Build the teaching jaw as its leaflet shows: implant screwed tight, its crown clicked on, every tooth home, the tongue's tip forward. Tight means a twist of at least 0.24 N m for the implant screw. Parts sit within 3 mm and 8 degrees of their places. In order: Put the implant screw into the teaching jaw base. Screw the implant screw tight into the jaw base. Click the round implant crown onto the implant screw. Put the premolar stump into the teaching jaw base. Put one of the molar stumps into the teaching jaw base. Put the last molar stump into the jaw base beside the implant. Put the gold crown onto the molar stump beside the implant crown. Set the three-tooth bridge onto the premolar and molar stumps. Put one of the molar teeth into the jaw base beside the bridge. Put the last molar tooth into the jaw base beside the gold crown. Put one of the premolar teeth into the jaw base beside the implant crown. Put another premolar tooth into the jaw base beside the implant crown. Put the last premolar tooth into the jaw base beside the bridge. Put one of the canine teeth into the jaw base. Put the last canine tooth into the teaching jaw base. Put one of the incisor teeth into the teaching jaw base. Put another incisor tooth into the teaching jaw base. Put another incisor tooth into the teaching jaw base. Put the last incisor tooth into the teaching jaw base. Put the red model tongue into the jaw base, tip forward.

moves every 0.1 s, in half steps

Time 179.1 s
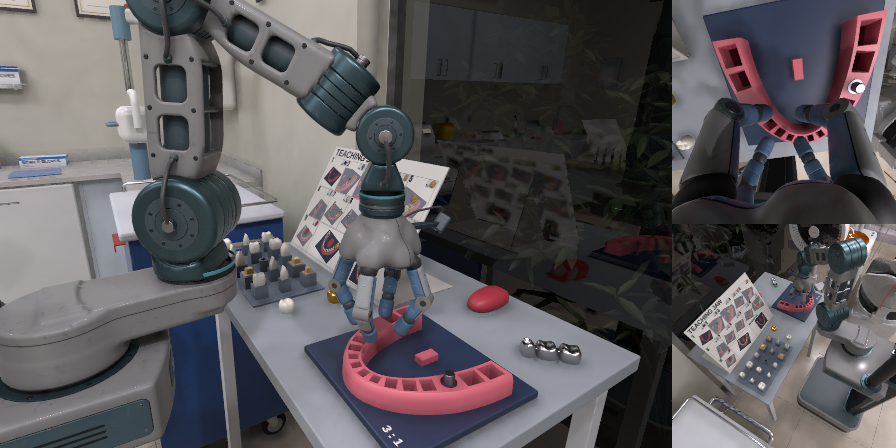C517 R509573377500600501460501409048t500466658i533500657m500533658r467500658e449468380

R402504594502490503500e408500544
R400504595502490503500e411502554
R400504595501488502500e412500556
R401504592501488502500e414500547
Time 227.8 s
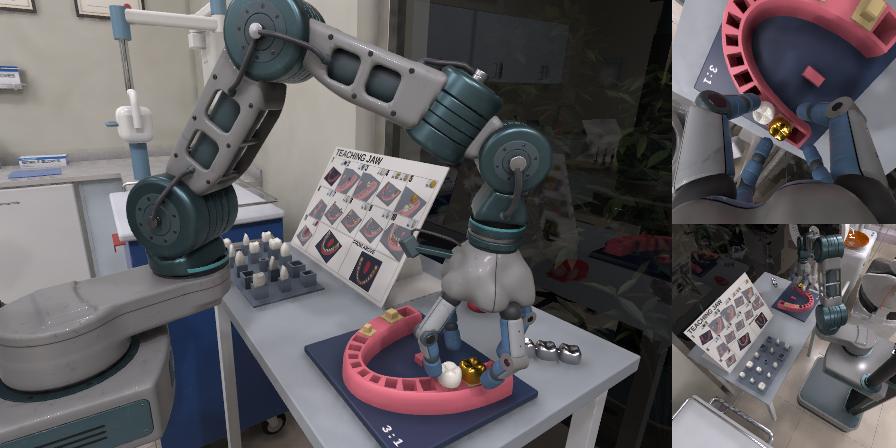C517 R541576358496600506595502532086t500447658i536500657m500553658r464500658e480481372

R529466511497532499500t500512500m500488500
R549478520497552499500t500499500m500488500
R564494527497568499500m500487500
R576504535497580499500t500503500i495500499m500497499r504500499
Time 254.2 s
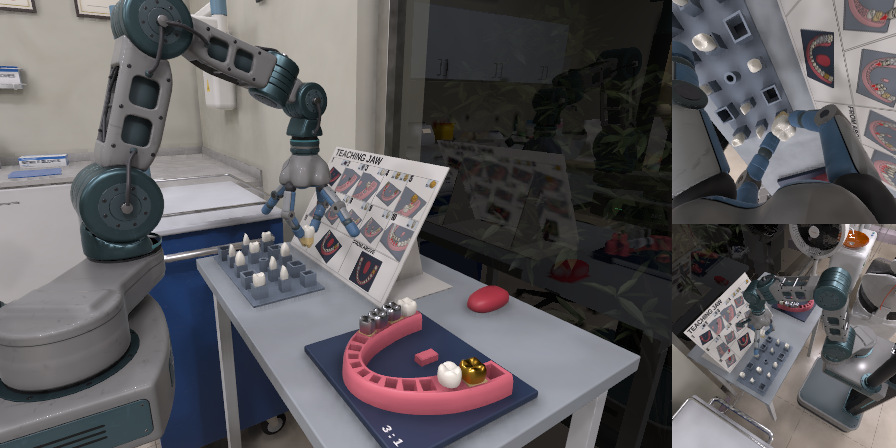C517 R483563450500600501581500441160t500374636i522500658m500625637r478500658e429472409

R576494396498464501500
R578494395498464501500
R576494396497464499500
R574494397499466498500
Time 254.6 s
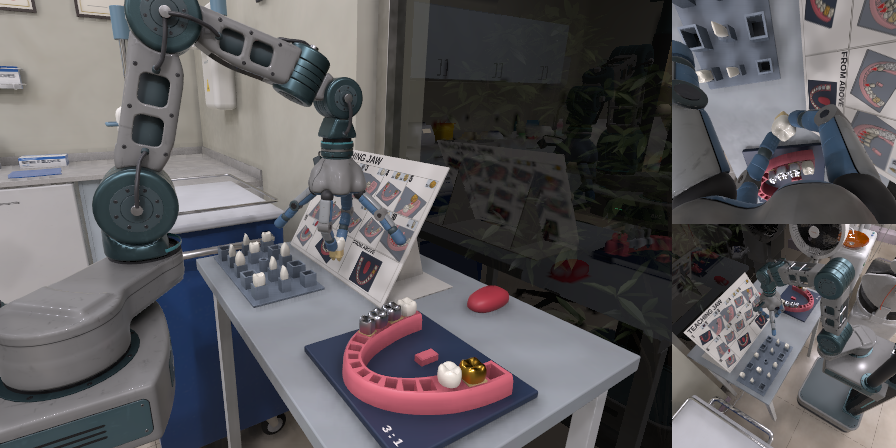C517 R499562428500600500594500465160t500374636i522500658m500625637r478500658e437470402

R575494394500466500500e544504477
R577494393500464500500
R576494396497464499500
R576494396497464499500
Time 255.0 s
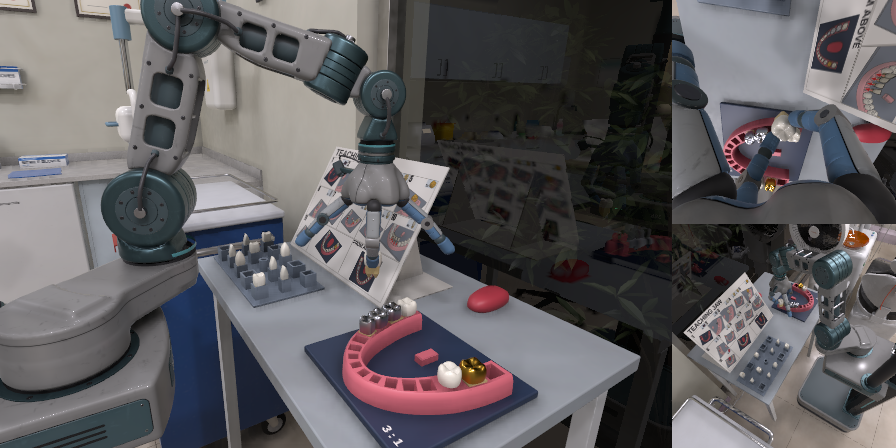C517 R515561406500600500599500490160t500374636i522500658m500625637r478500658e448471396

R576496396500464500500
R576496396500464500500
R574494397499464498500
R574494397499464498500
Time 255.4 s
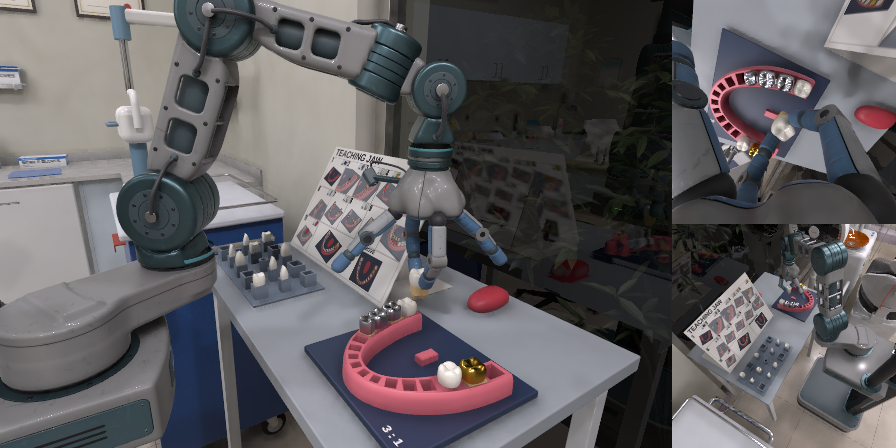C517 R529560386499600501599501513160t500374636i522500658m500625637r478500658e462473388

R574494400499466498500
R567496408499470498500
R557500423499474498500
R540512445499480498500
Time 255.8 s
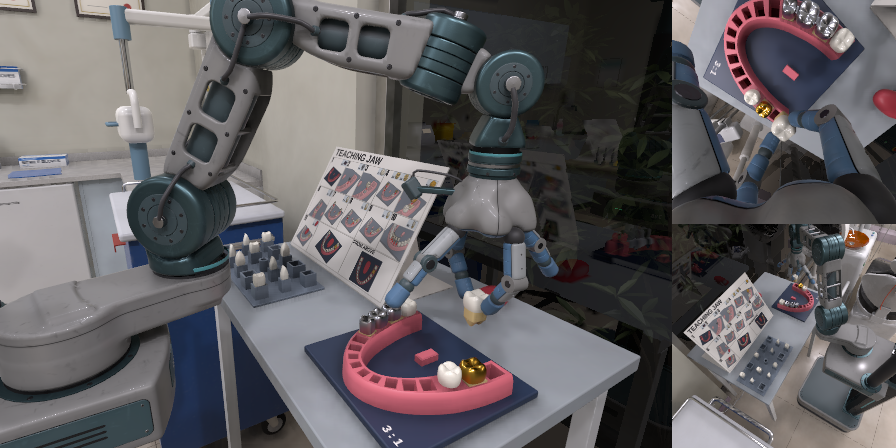C517 R545559364500600500592500539160t500374636i522500658m500625637r478500658e476477377

R526524464499488498500
R513528483
R504526495
R500516500500500500500
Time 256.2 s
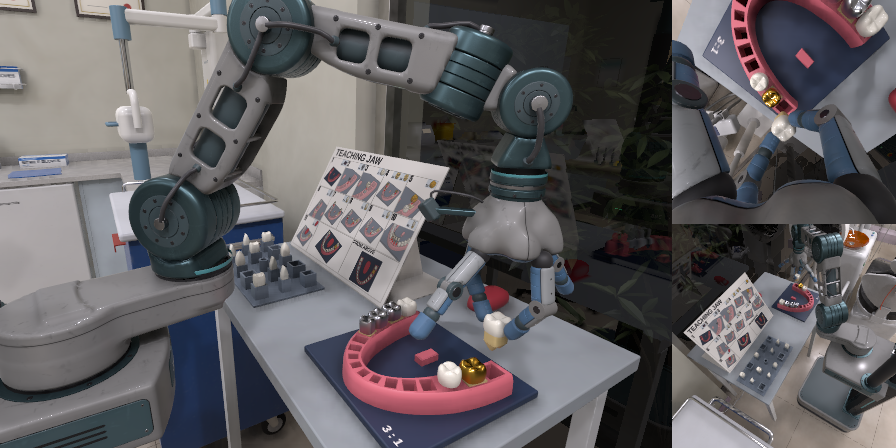C517 R548564359500600500590500544160t500374636i522500658m500625637r478500658e481479374

hold
hold
R498522501
R498544501
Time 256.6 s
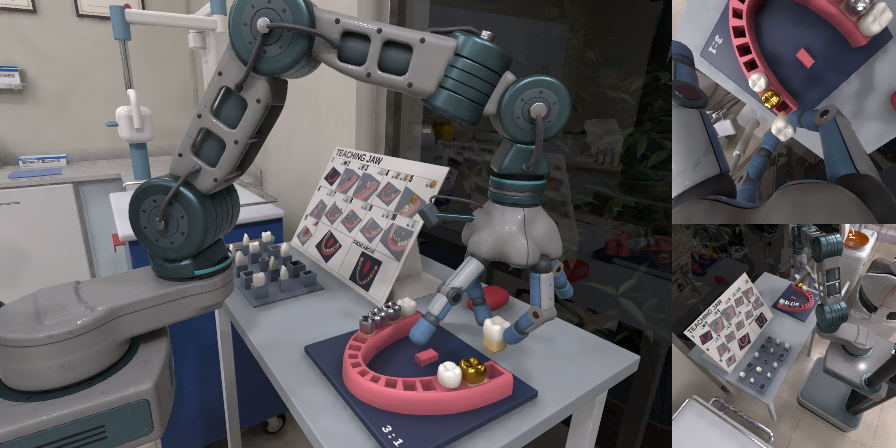C517 R548567360500600500590500544160t500374636i522500658m500625637r478500658e481480374

R500556500
R500554500
R498546501
R500530500
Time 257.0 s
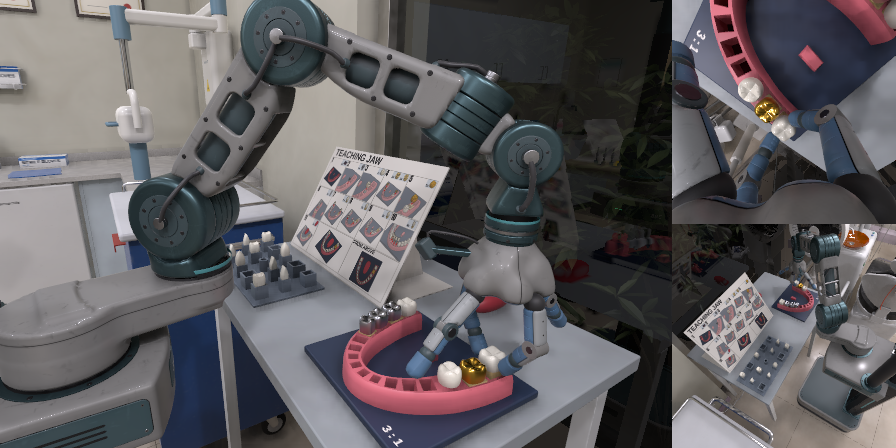C517 R548578360500600500590500544160t500374636i522500658m500625637r478500658e484482373

R500516500
hold
hold
Ri508500500r492500500
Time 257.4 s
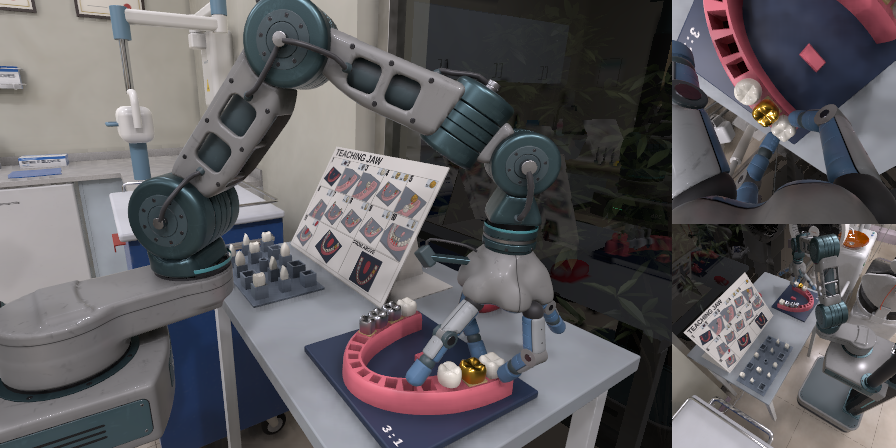C517 R548579360500600500590500544160t500374636i522500658m500625637r478500657e485483373

Ri507500499r493500499
Ri507500499r493500499
Rr496500500
Ri500500501r500500501
Ri498500501r502500501
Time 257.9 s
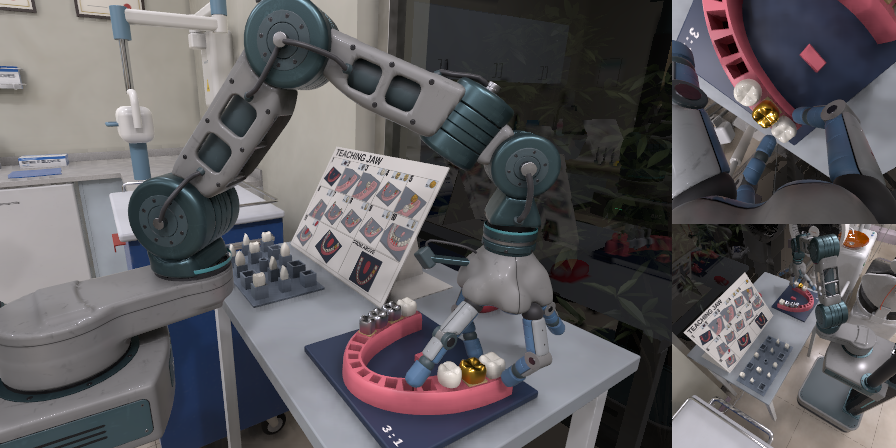C517 R548580360500600500590500544160t500374636i529500657m500625637r471500657e485483373

hold
hold
hold
R500476500e490498506
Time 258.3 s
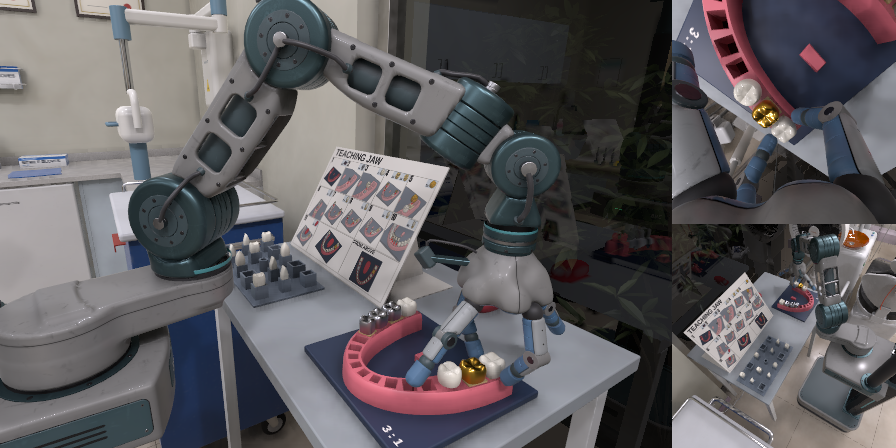C517 R548580360500600500590500544160t500374636i527500658m500625637r473500658e485483373

R497454502
R482448513500508500500
R465460527500518500500
R440476548499528503500
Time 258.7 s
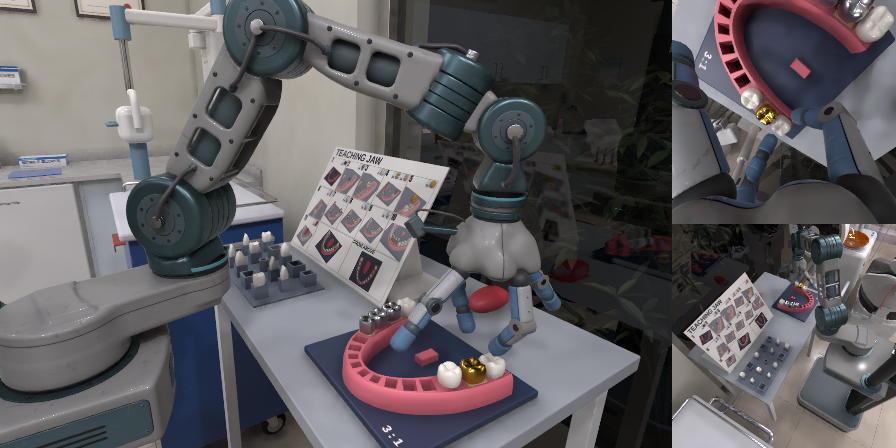C517 R543570364500600500593500536160t500374636i527500658m500625637r473500658e479479376

R420488562499536503500
R406498573499544503500
R400502579500548504500
R396504581500548504500
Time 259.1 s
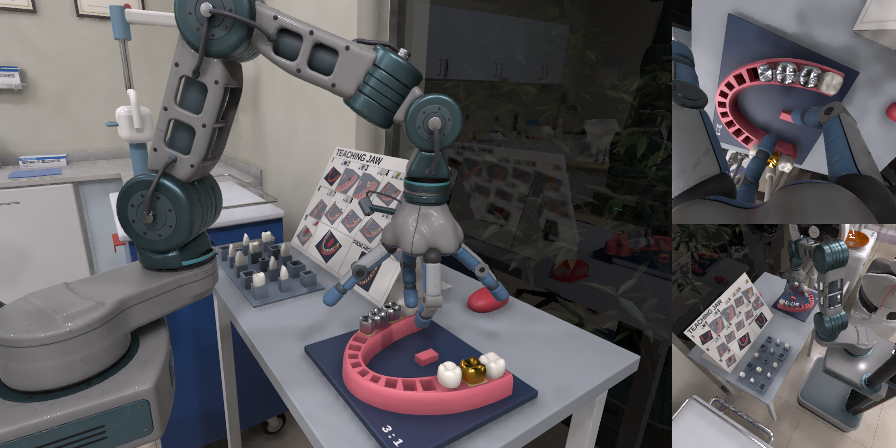C517 R523570379499600500600501504160t500374636i527500658m500625637r473500658e462474386

R396504581500548504500
R395504582501550506500
R396502581501550506500
R396502581500548504500
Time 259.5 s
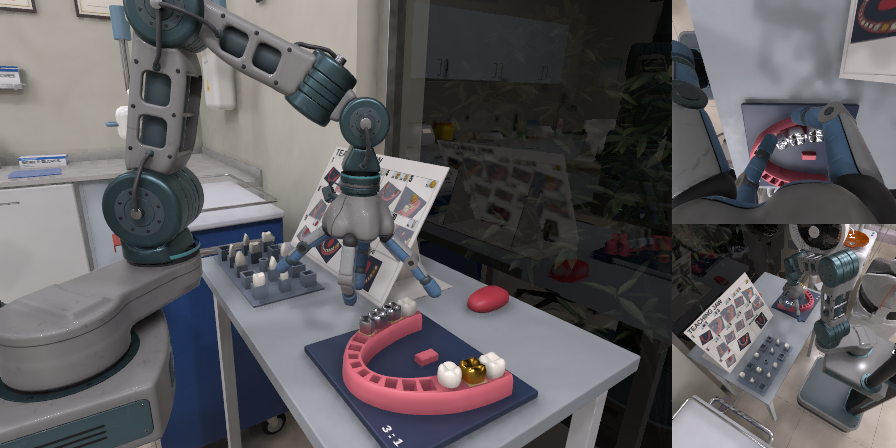C517 R501570396496600501595504468160t500374636i527500658m500625637r473500658e443470394

R396504581502548503500
R396504581502548503500
R396504581503550505500
R396504581505550504500
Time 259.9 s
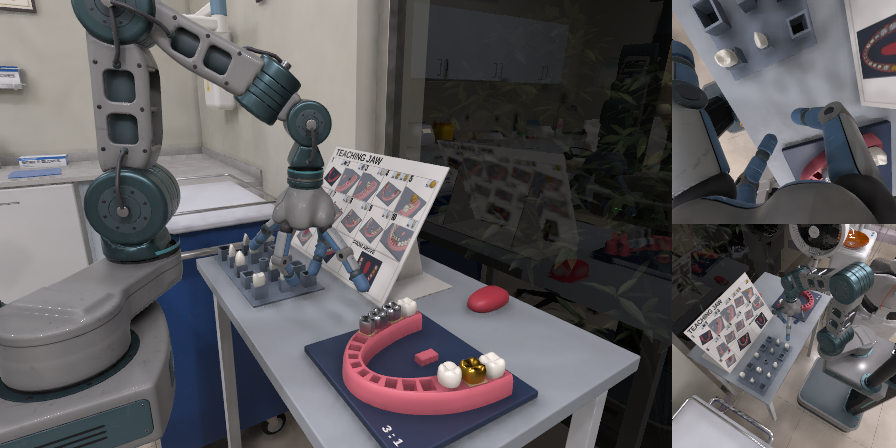C517 R479571414495600504577506437160t500374636i527500658m500625637r473500658e425469397

R398504580504548502500
R409504571504542502500
R424506560502536503500
R446516543502526503500
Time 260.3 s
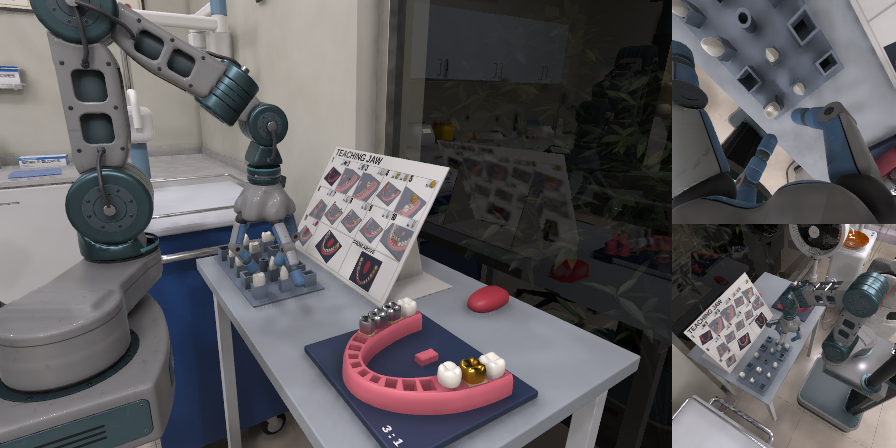C517 R461573428496600506555507417160t500374636i527500658m500625637r473500658e411469397

R465526527503516501500e493500511
R483532514503508501500e505502516
R493532504e513504515
R500528500e513504511
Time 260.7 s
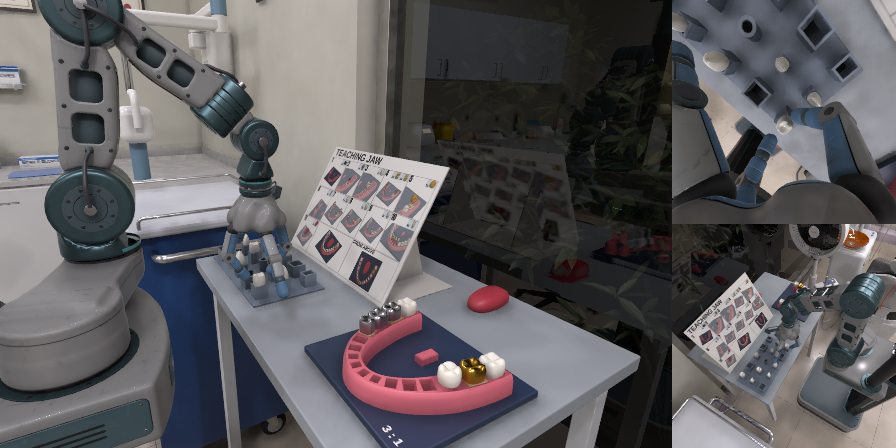C517 R458579430496600507551509414160t500374636i527500658m500625637r473500658e411469399

R502520499e511504507
R500510500
hold
hold
hold
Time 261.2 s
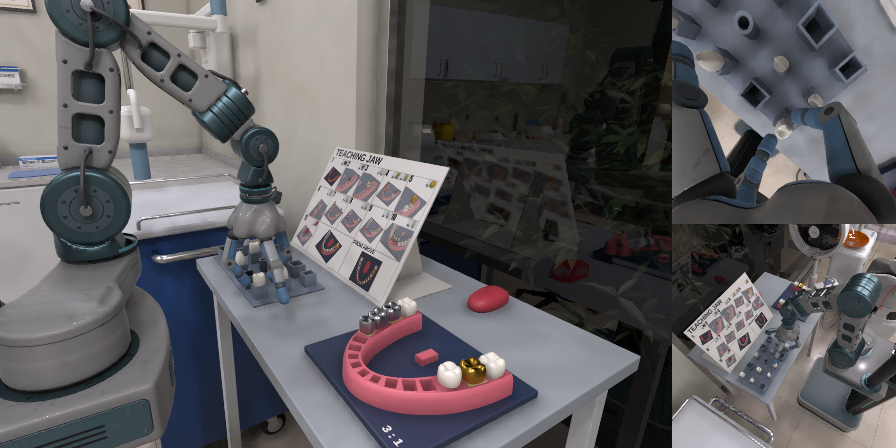C517 R458581430496600508551509414160t500374636i527500658m500625637r473500658e412469400

Ri493500501r507500501
Ri490500499r509500499
Ri489500498r510500499
Ri487500496r512500497
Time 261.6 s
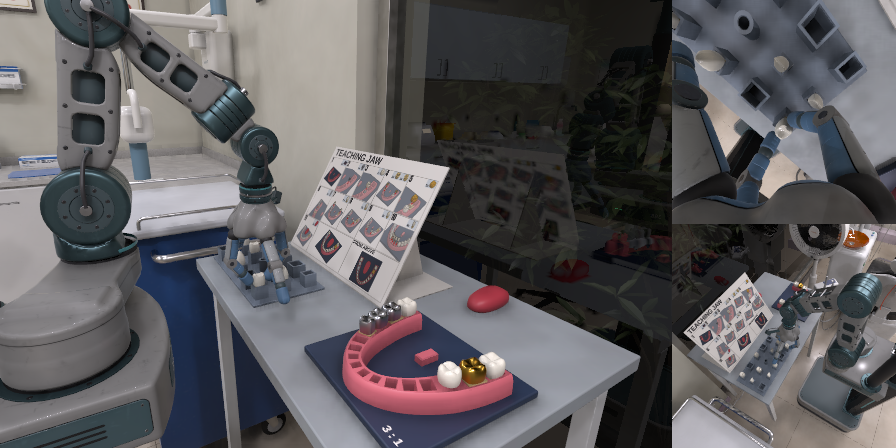C517 R458581430496600508551509414160t500374636i519500658m500625637r480500658e412469400

Ri486500495r512500496
Ri486500494r513500495
Ri486500493
hold
hold
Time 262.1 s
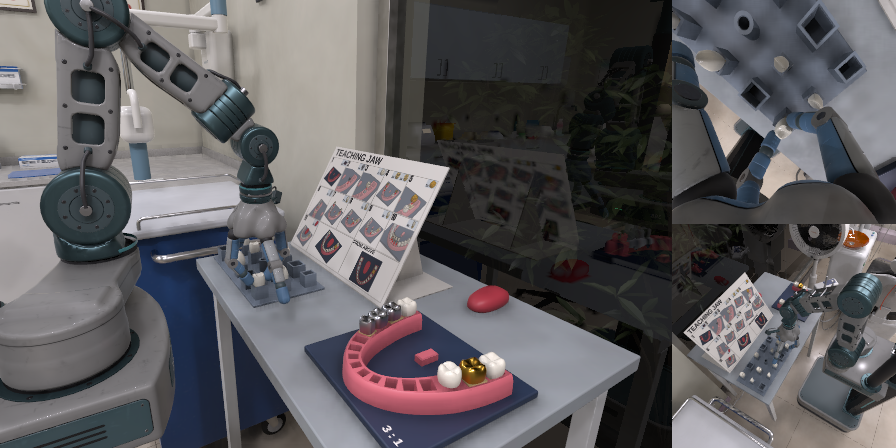C517 R458581430496600508551509414160t500374636i518500658m500625637r481500659e412469400

R500484500
R500468500
R500450500
R502440496
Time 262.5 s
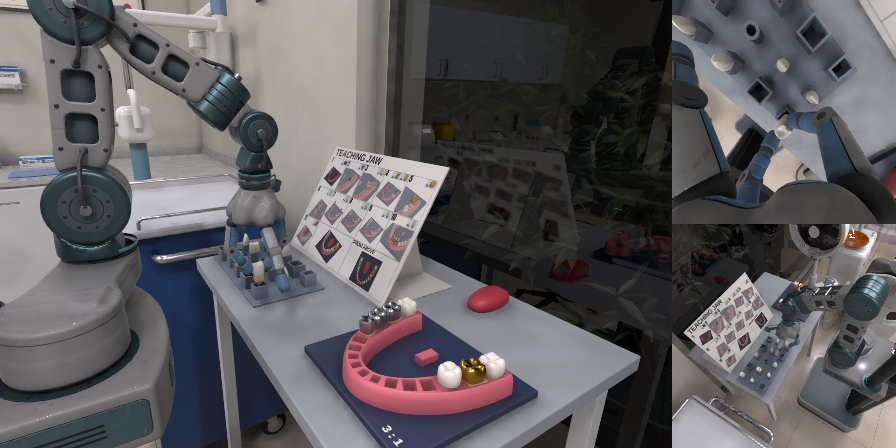C517 R458573431496600508551509414160t500374636i518500658m500625637r480500659e408469398

R515444482498494501500
R533456465498486501500
R554472441501476502500
R569486423501468502500
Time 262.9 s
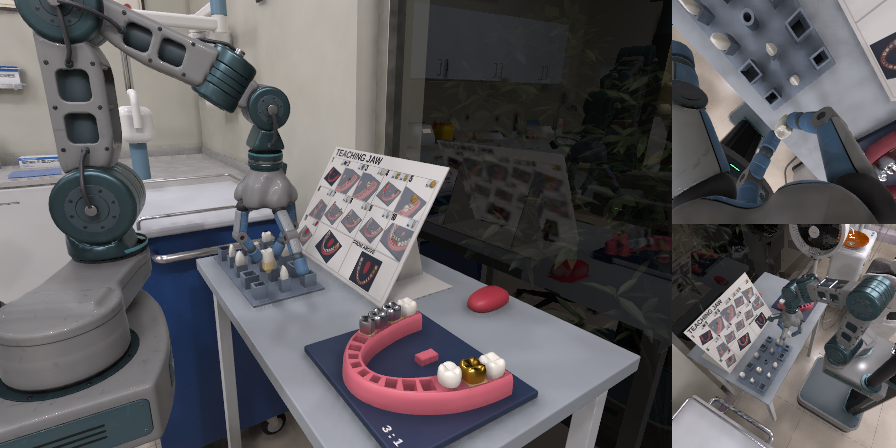C517 R466565421495600508561509422160t500374636i518500658m500625637r480500659e407468397

R581496409498462501500
R587500403497460499500
R589500398498458501500
R591500397500458500500
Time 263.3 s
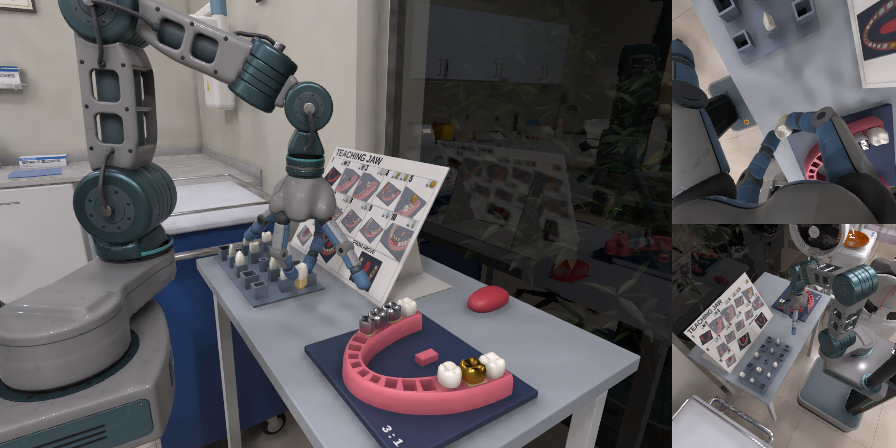C517 R484565401492600506582509443160t500374636i518500658m500625637r480500659e422469397

R591500397499458498500
R590500400499458498500
R588500401497458499500
R590502400497458499500e592518468
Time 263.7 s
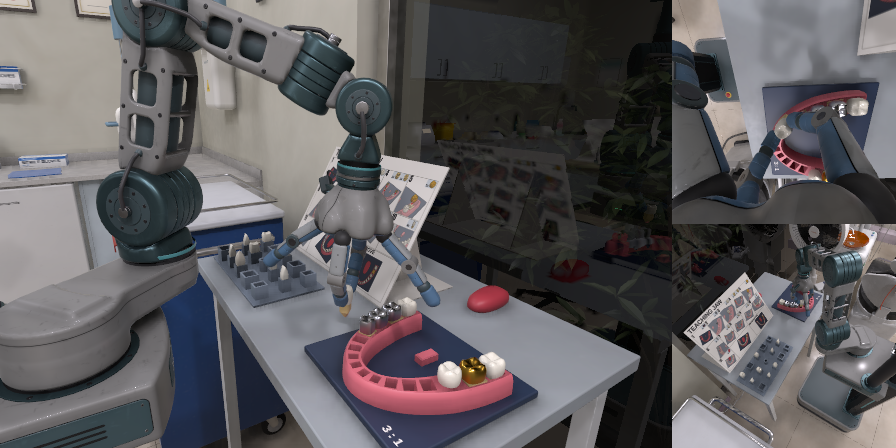C517 R503565379491600503595509471160t500374636i518500658m500625637r480500659e441470392

R590502400499458498500e594526462
R586500402499460498500
R580500410499464498500
R568500426499470498500
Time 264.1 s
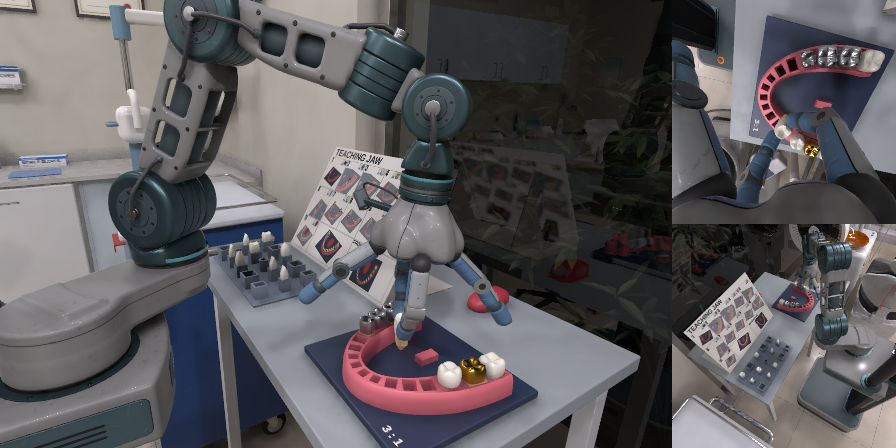C517 R520565359490600501600510498160t500374636i518500658m500625637r480500659e460475383

R549500449496478498500
R532500468496486498500
R516500484499492498500
hold
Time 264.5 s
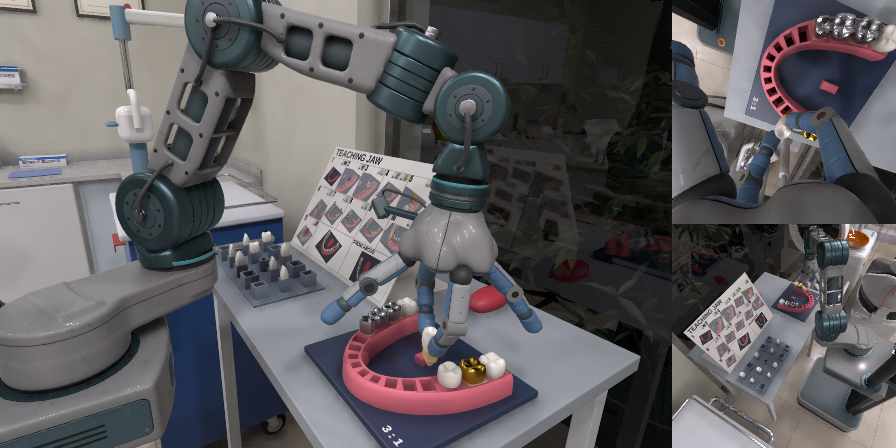C517 R526565353491600500599509508160t500374636i518500658m500625637r480500659e468477378

hold
hold
R501522502
R501544502
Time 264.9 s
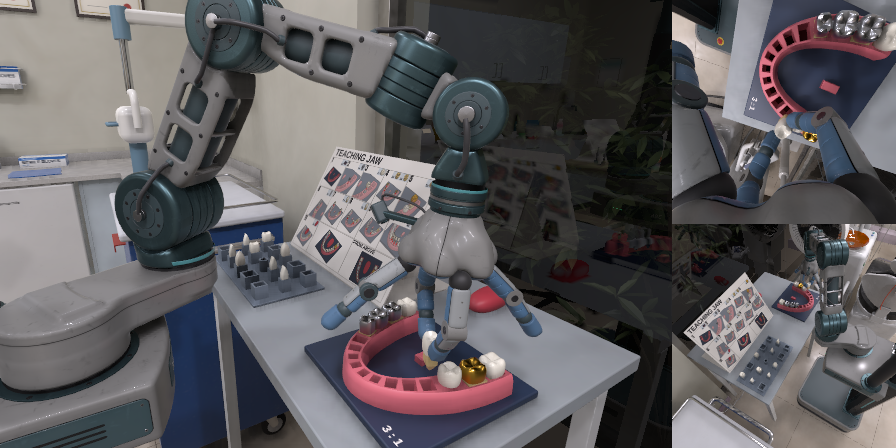C517 R526568353491600500599509508160t500374636i518500658m500625637r480500659e468478378

R498556501
R498554501
R498544501
R501532502
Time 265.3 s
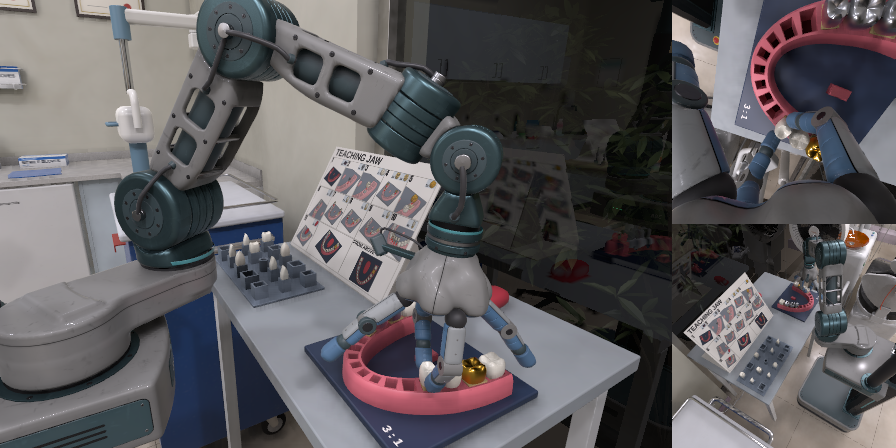C517 R526578353491600500599509508160t500374636i518500658m500625637r480500659e471480377

R500516500
hold
hold
Ri506500500r494500500
Ri508500500r492500500
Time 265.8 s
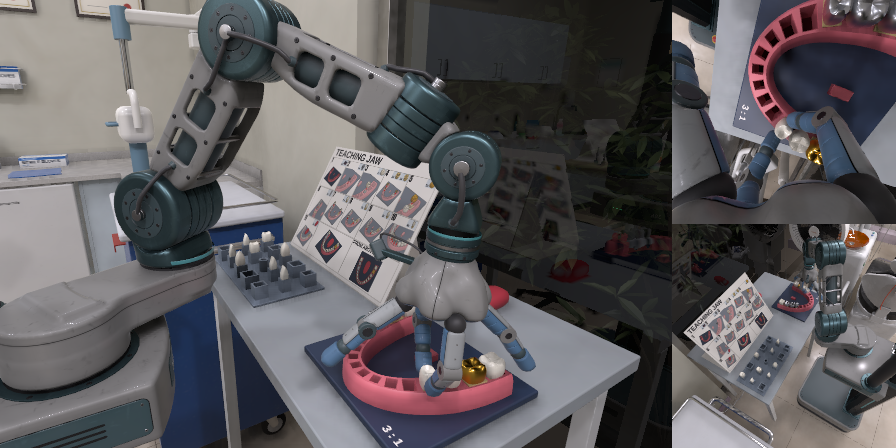C517 R526579353492600499599508508160t500374636i519500658m500625637r480500658e472480377

Ri507500499r493500499
Ri505500500r495500500
Ri501500500r500500499
Ri499500500r502500500
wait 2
